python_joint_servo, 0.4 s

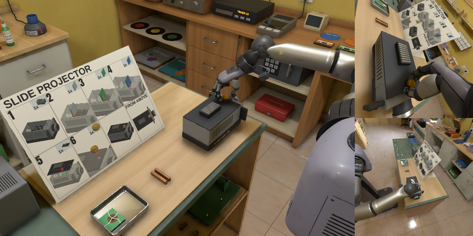R joints 145 96 36 104 100 58 154, 449 -353 917, 0 0 -100, 85 53 0, 20, tips 13 22 104, 20 54 105, 5 56 105, -8 36 47. Torso joints 736. Base. Camera 101 423 1483, 45 -65 -62, -82 -57 0
arm.servo_j([2.537, 1.680, 0.628, 1.817, 1.753, 1.020, 2.689])
arm.gripper.move(0.020)
arm.move_thumb(0.013, 0.022, 0.104)
arm.move_index(0.020, 0.054, 0.105)
arm.move_middle(0.005, 0.056, 0.105)
arm.move_ring(-0.008, 0.036, 0.047)
torso.move(0.736)
base.move(0.000, 0.000, 0.000)

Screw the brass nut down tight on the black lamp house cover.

arm.servo_j([2.538, 1.616, 0.588, 1.740, 1.912, 1.036, 2.473])
arm.gripper.move(0.024)
arm.move_thumb(0.013, 0.020, 0.104)
arm.move_index(0.020, 0.056, 0.105)
arm.move_middle(0.005, 0.058, 0.105)
arm.move_ring(-0.008, 0.035, 0.048)
